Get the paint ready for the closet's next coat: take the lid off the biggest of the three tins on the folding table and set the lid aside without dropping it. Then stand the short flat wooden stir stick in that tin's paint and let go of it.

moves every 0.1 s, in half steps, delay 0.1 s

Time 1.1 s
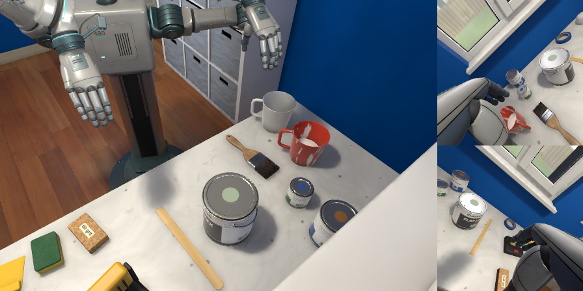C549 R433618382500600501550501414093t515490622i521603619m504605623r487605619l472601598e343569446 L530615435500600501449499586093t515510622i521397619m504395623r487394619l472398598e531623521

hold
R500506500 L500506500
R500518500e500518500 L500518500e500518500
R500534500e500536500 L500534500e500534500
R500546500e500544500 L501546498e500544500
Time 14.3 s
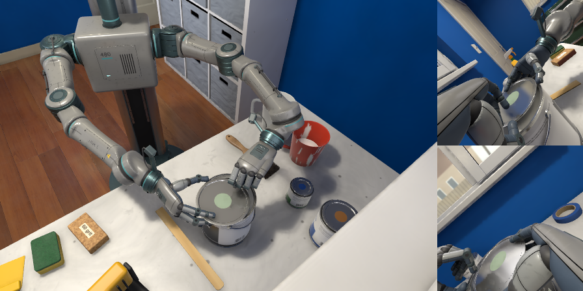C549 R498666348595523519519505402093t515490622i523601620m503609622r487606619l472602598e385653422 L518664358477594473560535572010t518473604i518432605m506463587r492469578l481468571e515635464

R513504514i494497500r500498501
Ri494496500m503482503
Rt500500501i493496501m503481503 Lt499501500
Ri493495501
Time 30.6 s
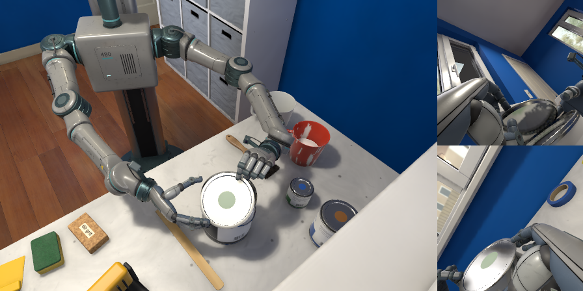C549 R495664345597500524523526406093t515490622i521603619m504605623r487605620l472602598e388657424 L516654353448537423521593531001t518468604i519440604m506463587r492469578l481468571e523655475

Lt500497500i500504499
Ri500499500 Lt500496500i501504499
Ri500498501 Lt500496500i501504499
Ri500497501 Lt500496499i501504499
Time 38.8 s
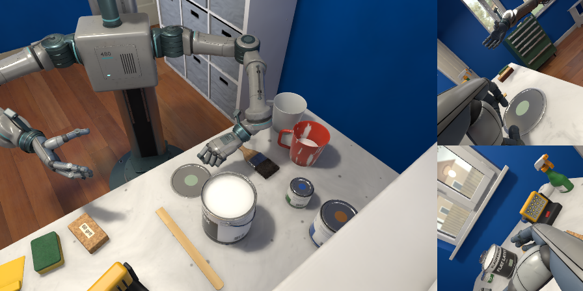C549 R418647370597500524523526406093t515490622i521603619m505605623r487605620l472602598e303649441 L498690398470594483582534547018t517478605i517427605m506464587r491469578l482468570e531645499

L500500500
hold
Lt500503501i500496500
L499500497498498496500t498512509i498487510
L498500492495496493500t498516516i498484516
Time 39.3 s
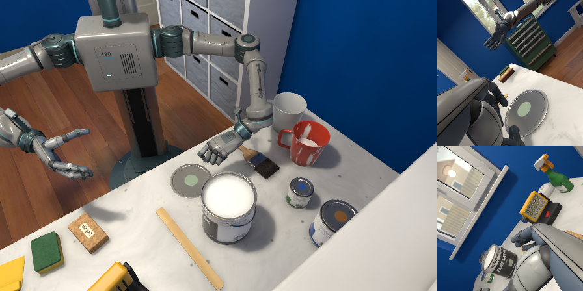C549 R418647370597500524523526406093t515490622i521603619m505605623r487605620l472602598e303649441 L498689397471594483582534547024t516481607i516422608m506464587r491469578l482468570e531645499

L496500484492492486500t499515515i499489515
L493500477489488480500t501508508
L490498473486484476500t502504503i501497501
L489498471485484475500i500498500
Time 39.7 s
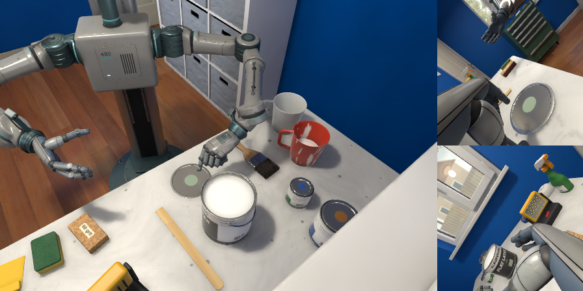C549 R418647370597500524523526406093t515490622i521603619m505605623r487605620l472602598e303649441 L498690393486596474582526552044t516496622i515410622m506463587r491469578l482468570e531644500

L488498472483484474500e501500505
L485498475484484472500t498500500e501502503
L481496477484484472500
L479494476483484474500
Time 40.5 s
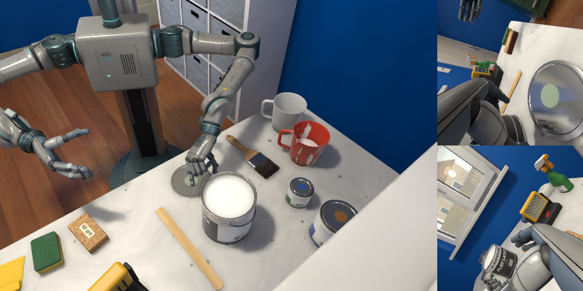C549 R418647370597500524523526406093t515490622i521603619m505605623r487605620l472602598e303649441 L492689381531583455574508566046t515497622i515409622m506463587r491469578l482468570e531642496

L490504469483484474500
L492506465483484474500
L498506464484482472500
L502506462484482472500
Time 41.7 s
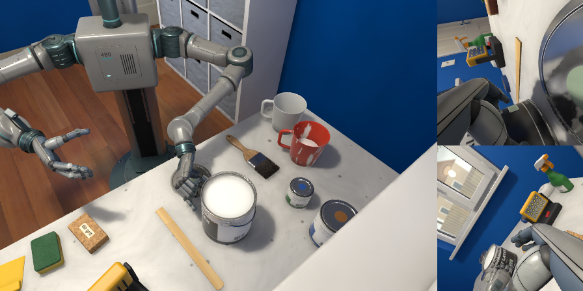C549 R418647370597500524523526406093t515490622i521603619m505605623r487605620l472602598e303649441 L493690364571550451557500582046t515497622i515409622m506463587r491469578l482468570e523645475

L503500499
L505500499
L509500496
L511500493
L513500489
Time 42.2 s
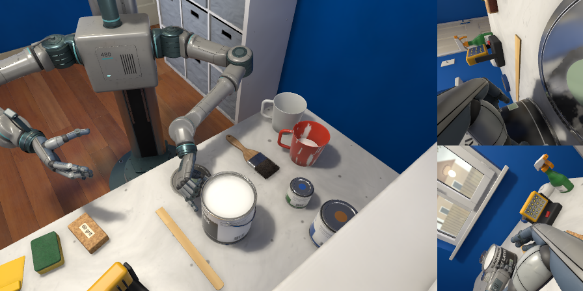C549 R418647370597500524523526406093t515490622i521603619m505605623r487605620l472602598e303649441 L495690363571550451557500582046t515497622i515409622m506463587r491469578l482468570e523644476

L516500489
L519500488
L520500486
L527500481e502508501
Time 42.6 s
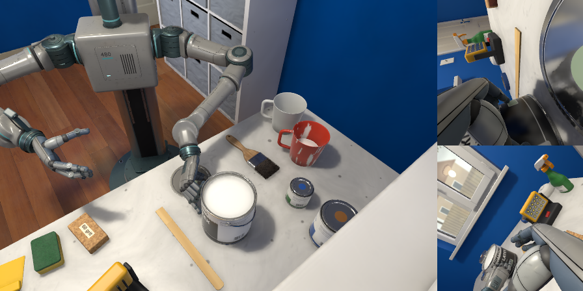C549 R418647370597500524523526406093t515490622i521603619m505605623r487605620l472602598e303649441 L497690361571550451557500582048t519499622i515408622m506463587r491469578l482468570e523644475

L536504477t496497500e500508500
L544506472i500502500
L550506469t495490500i500509501m500501498r500501498l500500499
L554506467m500502496r500501496l501501497
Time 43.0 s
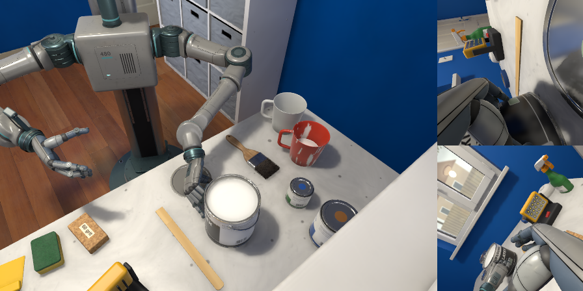C549 R418647370597500524523526406093t515490622i521603619m505605623r487605620l472602598e303649441 L502690358571550451557500582051t520501622i516405621m506464586r491469578l482468570e523645474

L554506467i499511502m500502496l501501496
L553504469m500502496r500501496
L554504471m500501496r500501496l501500498
L554504471r500501496l501500498
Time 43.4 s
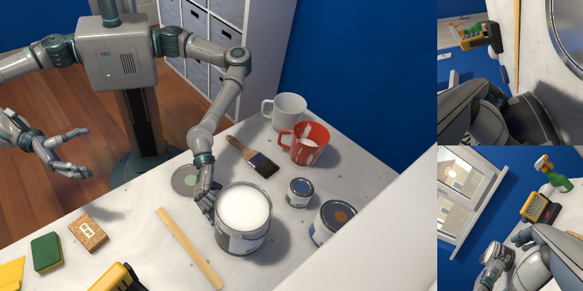C549 R418647370597500524523526406093t515490622i521603619m505605623r487605620l472602598e303649441 L509690352570551450558500582049t520499622i516405621m506466581r492470574l483469566e522644473

L557504471
L557504471r500500497
L556504472
L556504472
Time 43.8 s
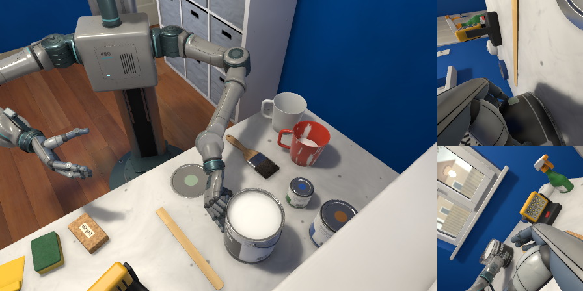C549 R418647370597500524523526406093t515490622i521603619m505605623r487605620l472602598e303649441 L517690347570551450558500582049t520499622i516405621m506466580r492470572l483469564e521644471

L557504471
L557504471
L556504472
L555504474
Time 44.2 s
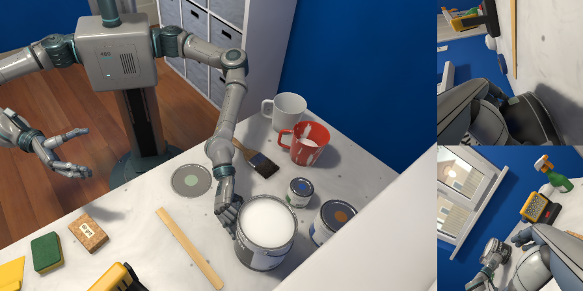C549 R418647370597500524523526406093t515490622i521603619m505605623r487605620l472602598e303649441 L524690342570550450558500582049t520499622i516405621m506466580r492470572l483469563e518643467

L551504476
L545504478
L542504480
L537504484
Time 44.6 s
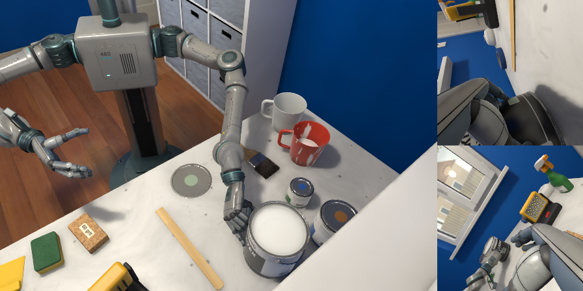C549 R418647370597500524523526406093t515490622i521603619m505605623r487605620l472602598e303649441 L530690338570550450558500582049t520499622i516405621m506466580r492470572l483469563e515643464

L535504488
L529504489
L523504493
hold
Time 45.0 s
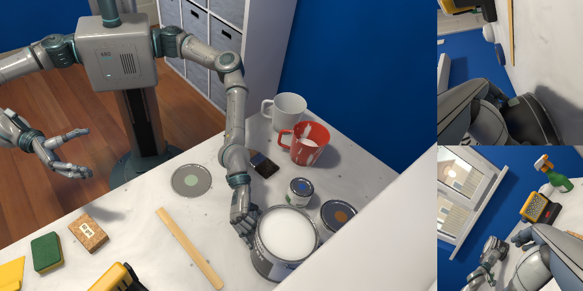C549 R418647370597500524523526406093t515490622i521603619m505605623r487605620l472602598e303649441 L534690336571550450557500582047t518499622i515407621m506466580r492470572l483469563e514642462

Lt498491500
L507502500
Li500509501
hold
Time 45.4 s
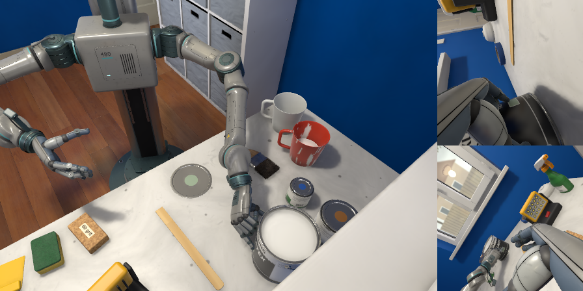C549 R418647370597500524523526406093t515490622i521603619m505605623r487605620l472602598e303649441 L534690336571550450557500582045t517497622i515408622m506466580r492470572l483469563e514642462

L500502504
L492502509t498492500i500509500
L476502514502500501500
L459500515504502505500i500505499l500500501e510498511
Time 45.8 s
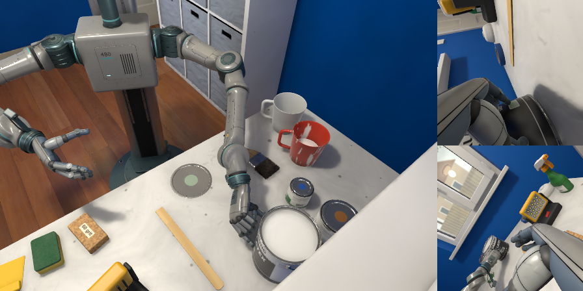C549 R418647370597500524523526406093t515490622i521603619m505605623r487605620l472602598e303649441 L532690338571551451557500582033t515489622i515417622m506466580r492470572l483469563e515642464

L437496509508508510500t500497500i500503498e502486504
L438496503510508511500t500507500i500493498m500499503r500499502l500499504e497486498
L465498500t501501494i500500489m500498507r499498506l500499507e496492495
Lt501494485i501505485
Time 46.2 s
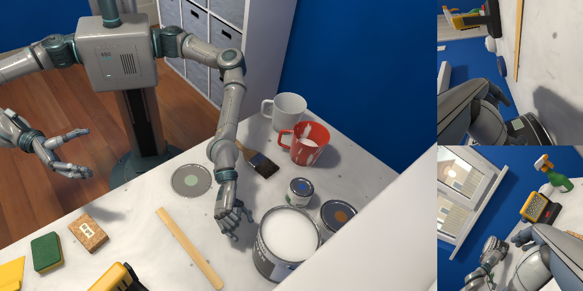C549 R418647370597500524523526406093t515490622i521603619m505605623r487605620l472602598e303649441 L520690339566557451561499580036t516491621i515415619m506465582r492469574l482468566e515640464

hold
Lt500492489i501502493r500500501l500499502
Lt500498496i501502497
Lt500497498i500500499
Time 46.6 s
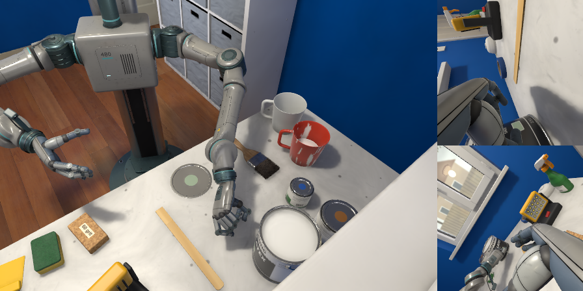C549 R418647370597500524523526406093t515490622i521603619m505605623r487605620l472602598e303649441 L521690339566557451561499580023t517481606i517422606m506464586r491468579l482468570e515640464

L500500500t500493498i500506498m500501497r500501496l501500498
L496500500502500501500t500498500i500502500m500499500r500501499l500500501
L484500495504502505500t500495499i501506499m500500498r500501497l501500499
L468500488507506509500t500503500i500499501m500499502r500500501l500500502
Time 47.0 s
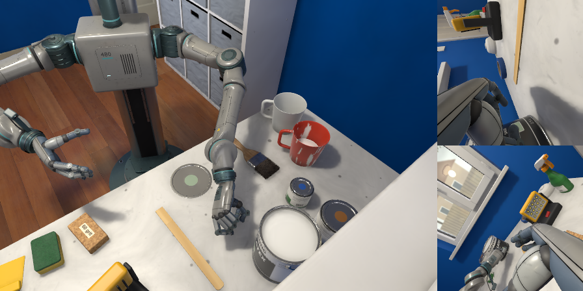C549 R418647370597500524523526406093t515490622i521603619m505605623r487605620l472602598e303649441 L519690339565559451561499579017t517477605i517426605m506464585r491469578l482468569e515640463

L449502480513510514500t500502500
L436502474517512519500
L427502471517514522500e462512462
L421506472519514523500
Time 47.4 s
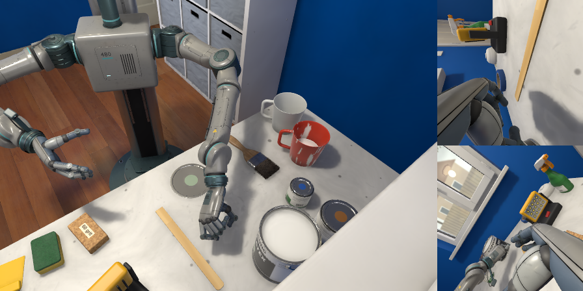C549 R418647370597500524523526406093t515490622i521603619m505605623r487605620l472602598e303649441 L506691334552571453568499574020t517479605i517425605m506464587r491469579l482468570e508639456

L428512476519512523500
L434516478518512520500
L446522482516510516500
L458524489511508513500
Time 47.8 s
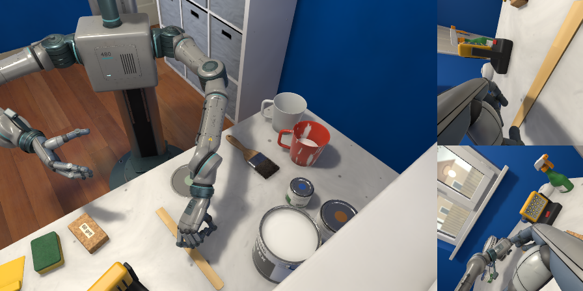C549 R418647370597500524523526406093t515490622i521603619m505605623r487605620l472602598e303649441 L491694329537584460574499567020t517479605i517425605m506464587r491469579l482468570e497644448

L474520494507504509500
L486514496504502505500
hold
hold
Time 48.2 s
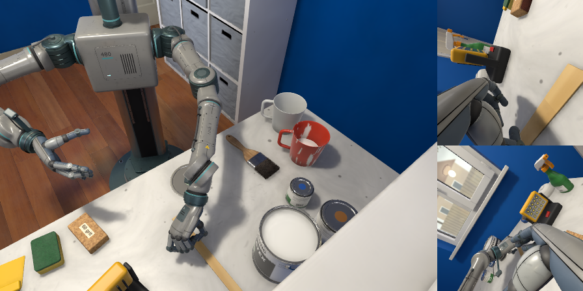C549 R418647370597500524523526406093t515490622i521603619m505605623r487605620l472602598e303649441 L487698328533587462576500565020t517479605i517425605m506464587r491469579l482468570e492647445

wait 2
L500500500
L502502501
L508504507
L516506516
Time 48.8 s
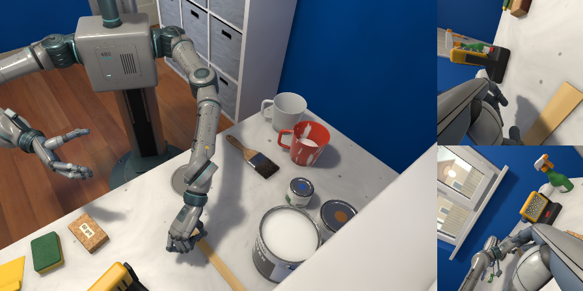C549 R418647370597500524523526406093t515490622i521603619m505605623r487605620l472602598e303649441 L487698328533586462576500565020t517479605i517425605m506464587r491469579l482468570e493647446

L524508523
L524514526502500501500
L518518520
L512520512
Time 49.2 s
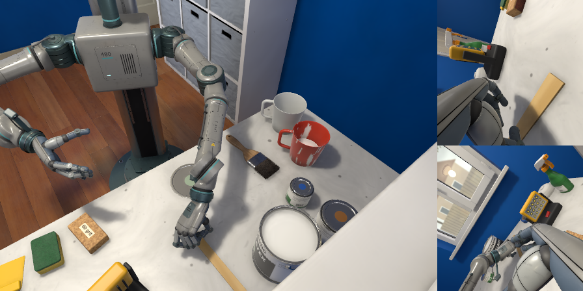C549 R418647370597500524523526406093t515490622i521603619m505605623r487605620l472602598e303649441 L492700333533587462575500566020t517479605i517425605m506464587r491469579l482468570e500646450

L504518505
L502514501
hold
hold
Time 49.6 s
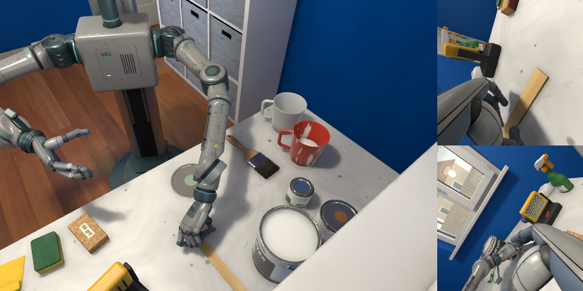C549 R418647370597500524523526406093t515490622i521603619m505605623r487605620l472602598e303649441 L493704334533587463576500565020t517479605i517425605m506464587r491469579l482468570e501648450

hold
L500500500
L500504500
L500508500
L500508500
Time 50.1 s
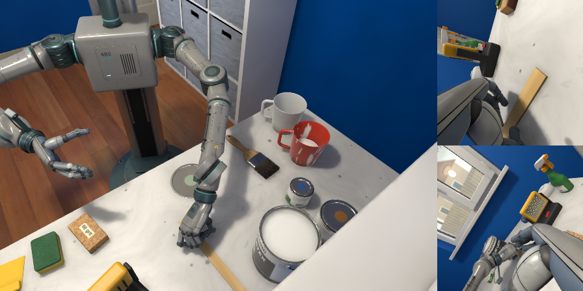C549 R418647370597500524523526406093t515490622i521603619m505605623r487605620l472602598e303649441 L493704334533587463576500566020t517479605i517425605m506464587r491469579l482468570e501648450

L500508500
L500510500
L500510500
L500500500
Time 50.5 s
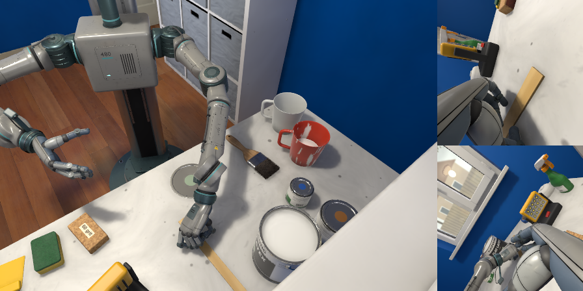C549 R418647370597500524523526406093t515490622i521603619m505605623r487605620l472602598e303649441 L493705334532587462575500566020t516479605i517425605m506464587r491469579l482468570e501649450

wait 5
L500502500
hold
hold
Lt501495499i501505500
hold
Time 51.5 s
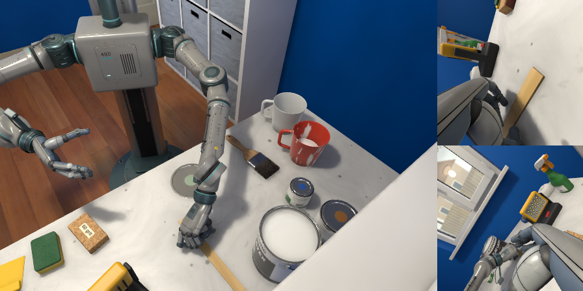C549 R418647370597500524523526406093t515490622i521603619m505605623r487605620l472602598e303649441 L493705334532587463576500566020t517479605i517425605m506464587r491469579l482468570e501648450

hold
Li500505500
Lt500498500i500505500
Li500505500
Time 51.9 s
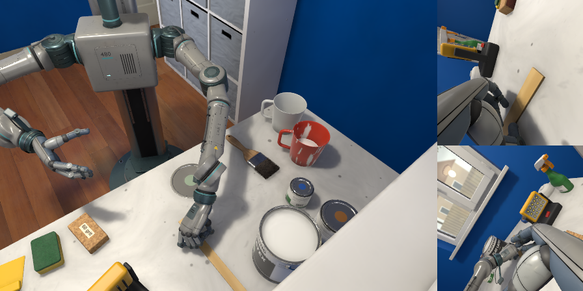C549 R418647370597500524523526406093t515490622i521603619m505605623r487605620l472602598e303649441 L493705334532587463576500566012t517474604i517430605m506464587r491469579l482468570e501648450

Lt500497500i501505500
L503504499i501505499
Lt500497499i501505499
Lt500500499i500502500
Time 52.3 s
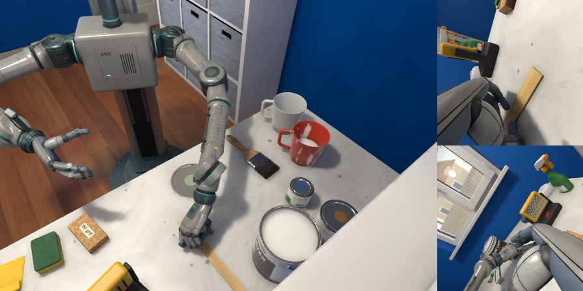C549 R418647370597500524523526406093t515490622i521603619m505605623r487605620l472602598e303649441 L493705334532587462576500566007t517471604i518435605m506464587r491469579l482468570e501648450

L500504500t500499499i500502499m500500499r500500498l501500500
Lt500497498i500503498m500502496r500501496l501500497
Ll502501496
Lt501496498i501505498m500502496r500501496
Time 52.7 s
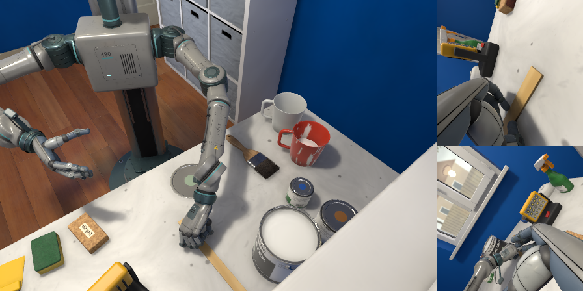C549 R418647370597500524523526406093t515490622i521603619m505605623r487605620l472602598e303649441 L493705334533587463576500566005t518471604i518437604m506465584r491469577l482468568e501648450

Lt500496498i501506498m500502496r500501496l501501496
Lt500495498m500502496r500501496l501501496
Lm500501496r500501496l501500496
L497502501m500501496r500501496l501500496
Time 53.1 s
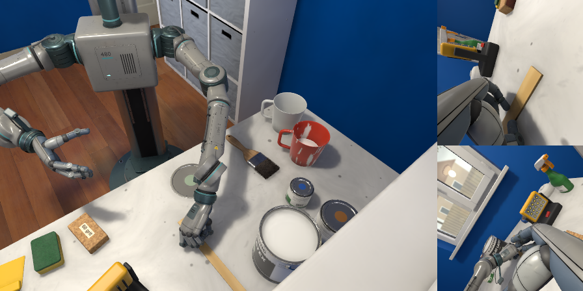C549 R418647370597500524523526406093t515490622i521603619m505605623r487605620l472602598e303649441 L493705334533587463576500566003t518470604i518436604m507467580r491470573l483470563e501648450

L496502502m500501496r500501496
L489500510m500501496r500501496l501500497
L477498524m500501496r500501496
L464496537498502499500
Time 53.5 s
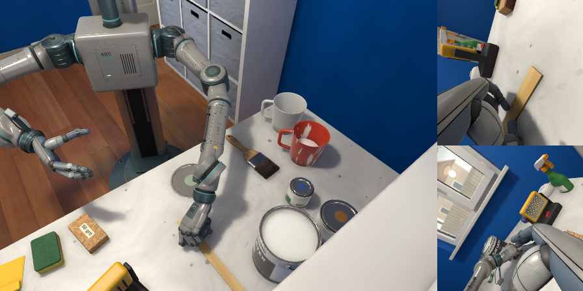C549 R418647370597500524523526406093t515490622i521603619m505605623r487605620l472602598e303649441 L491705336533587463575500566003t518470604i518436604m507468575r492471569l484470559e504646452

L455496550t500497498m500500497r500500496l500499499
L451498557t500496498i501507497l500499499
L447500559m500499498e527466530
L449500556m500499498r500500497e520470526
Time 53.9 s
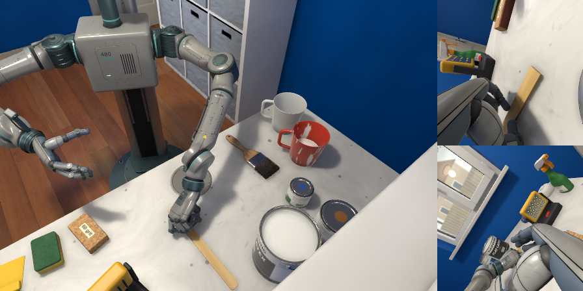C549 R418647370597500524523526406093t515490622i521603619m505605623r487605620l472602598e303649441 L482705347533586462576500565003t518470604i518436605m507468572r492472566l483469557e510637459

L452500555t500496497e516472523
L458498547
L469500533
L483500518
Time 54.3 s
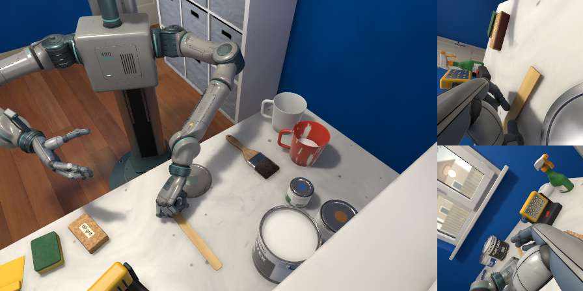C549 R418647370597500524523526406093t515490622i521603619m505605623r487605620l472602598e303649441 L472705358533586462576500565003t518470604i518436605m507467570r492472565l483469556e513633463

Lt500497498i501506497r500499498
L499500502t500499499i501504498m500500501r500499499l501500502
Lt500500499m500500504r500499501l501500504
Lm500500505r499499503l500500505
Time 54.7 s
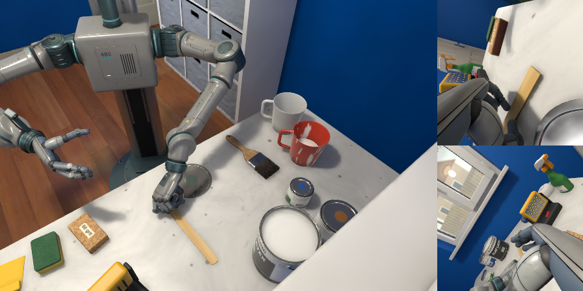C549 R418647370597500524523526406093t515490622i521603619m505605623r487605620l472602598e303649441 L471705360533587462576500565003t518470604i518436605m507467570r492471565l483469557e513632463

Li500502499m500500502r500500501l500500502
L500502500t500499500i500499500m500500497r500500498l500500498
Lt500502500i499497500m500500497
Lt499504500i499495501
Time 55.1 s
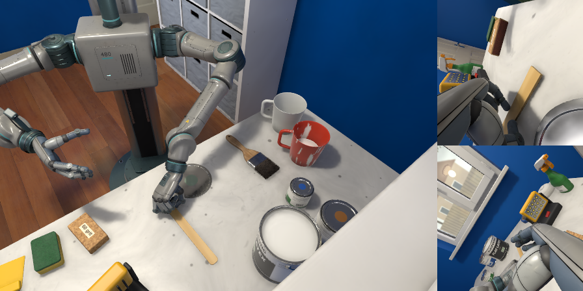C549 R418647370597500524523526406093t515490622i521603619m505605623r487605620l472602598e303649441 L471705360533587462576500565003t518470604i518436605m507467572r492471566l483469558e513633463

Lt499510502i498490501m500499504r500500502l500500502
Lt499507501m500498509r500501506l500500508
Lm500498511r500501506l500500506
Lm500498510r499500506l500499508
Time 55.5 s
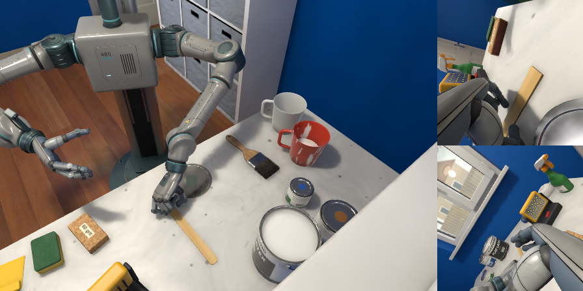C549 R418647370597500524523526406093t515490622i521603619m505605623r487605620l472602598e303649441 L471705360533587462576500565017t517479605i517427606m507466577r492471570l483469561e513633463

Lm499498507
Lr500499503l499499504
Lm500499502r500499502l500499502
Lr500499502l500499502
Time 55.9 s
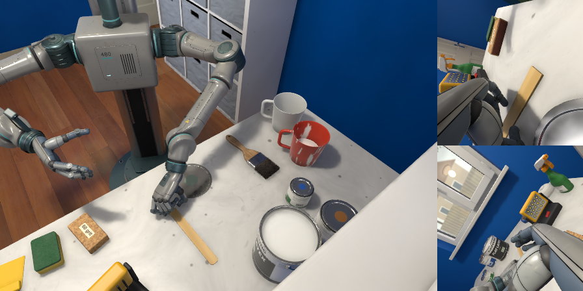C549 R418647370597500524523526406093t515490622i521603619m505605623r487605620l472602598e303649441 L471705360533587462576500565019t517479605i517425606m507464586r492470576l482468568e513633463

Lm500499501l500499502
L501498498r500499502
L503492495m500500501
L509486489502500501500r500499501l500500501
L519486479506500506500l500500502
L530490464512500512500
